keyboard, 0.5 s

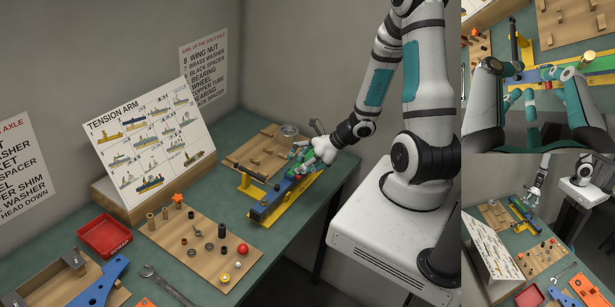R 252 820 998, -60 79 15, 75 62 -23, 58, tips 0 -49 146, 28 -9 146, 25 33 146, -21 0 149, -38 -12 146. Base. Camera 953, 1 61 79, 100 -2 0

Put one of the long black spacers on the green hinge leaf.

> a14 r10 s2 k4 l14 x1
